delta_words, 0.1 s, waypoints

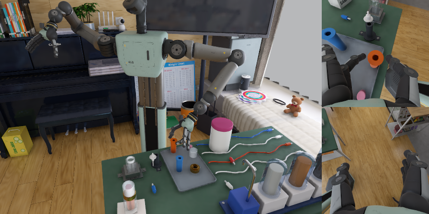R -671 293 1189, -21 73 -65, -97 -24 4, 126, tips 0 -75 145, 23 74 147, 0 74 147, -23 74 147. L 68 744 959, -65 64 -42, -54 0 84, 47, tips 0 34 145, 23 -99 132, 0 -31 146, -23 -99 132. Base. Camera 838, -1 48 87, 100 1 0

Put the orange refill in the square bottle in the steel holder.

R right 0 tipaway 0 L down 2 ccw 1 close 13t500490500i500496497m500504500r500496497 B500500500
